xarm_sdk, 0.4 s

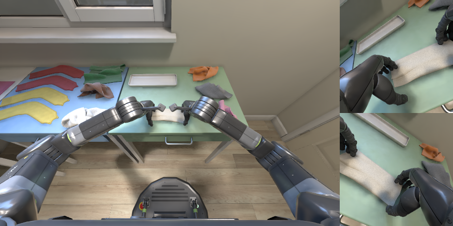R 466 -73 777, -3 14 -99, 100 0 -3, 66, tips 15 7 125, 21 86 125, 4 90 124, -13 86 122, -27 84 111. L 466 91 778, -2 -14 -99, -100 0 2, 76, tips 15 -2 124, 21 -91 125, 4 -95 125, -13 -92 121, -28 -93 108. Base. Head 0 48. Camera 128 1 1290, 58 0 -82, 0 -100 0
right.set_servo_cartesian([466.5, -73.1, 777.2, -178.5, -8.0, 89.9])
right.set_gripper_position(584)
right.move_thumb(14.9, 7.1, 124.7)
right.move_index(21.2, 86.1, 125.2)
right.move_middle(4.4, 90.0, 124.4)
right.move_ring(-12.5, 85.7, 121.9)
right.move_little(-26.7, 84.4, 110.5)
left.set_servo_cartesian([466.0, 91.4, 778.0, 178.6, -8.0, -89.9])
left.set_gripper_position(670)
left.move_thumb(14.8, -2.2, 124.3)
left.move_index(21.0, -91.1, 125.4)
left.move_middle(4.2, -94.8, 124.7)
left.move_ring(-12.8, -91.7, 121.4)
left.move_little(-27.8, -92.8, 107.8)
base.move(0.0, 0.0, 0.0)
head.move(0.1, 47.9)

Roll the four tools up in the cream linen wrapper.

right.set_servo_cartesian([468.6, -72.9, 774.9, -173.9, -8.0, 89.2])
right.set_gripper_position(466)
right.move_thumb(15.1, 8.6, 124.6)
right.move_index(21.2, 85.2, 125.2)
right.move_middle(4.5, 85.0, 125.8)
right.move_ring(-12.5, 85.5, 121.9)
right.move_little(-26.9, 81.2, 110.0)
left.set_servo_cartesian([471.4, 91.6, 778.1, 173.3, -7.9, -89.3])
left.set_gripper_position(553)
left.move_thumb(14.8, -9.6, 124.3)
left.move_index(21.0, -84.7, 125.3)
left.move_middle(4.2, -87.5, 125.6)
left.move_ring(-12.7, -84.4, 121.4)
left.move_little(-27.8, -87.2, 109.5)
head.move(0.2, 48.0)
